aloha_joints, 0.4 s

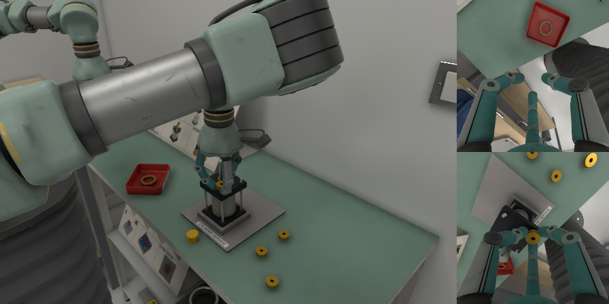R joints 106 27 -120 105 -103 77 46, 481 -128 138, 0 0 -100, -100 -6 0, 20, tips 0 -18 146, 16 9 146, -16 9 146. L joints 100 56 -93 122 -118 111 -60, 411 259 219, -1 0 -100, 0 -100 0, 34, tips 0 25 146, 21 -13 147, -22 -13 147. Torso joints 385. Base. Camera 81 -571 566, 60 63 -50, 71 -70 -3
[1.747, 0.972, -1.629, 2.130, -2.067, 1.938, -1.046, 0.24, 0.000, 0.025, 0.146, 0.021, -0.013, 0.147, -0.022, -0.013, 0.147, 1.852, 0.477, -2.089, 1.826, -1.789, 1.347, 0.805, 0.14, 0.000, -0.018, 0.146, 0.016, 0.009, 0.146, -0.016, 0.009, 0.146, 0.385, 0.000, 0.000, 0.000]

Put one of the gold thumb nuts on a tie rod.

[1.747, 0.971, -1.630, 2.128, -2.067, 1.938, -1.047, 0.24, 0.000, 0.025, 0.147, 0.022, -0.013, 0.147, -0.022, -0.013, 0.147, 1.835, 0.480, -2.086, 1.827, -1.809, 1.340, 0.896, 0.04, 0.000, -0.007, 0.141, 0.002, 0.001, 0.139, -0.001, 0.002, 0.139, 0.385, 0.000, 0.000, 0.000]
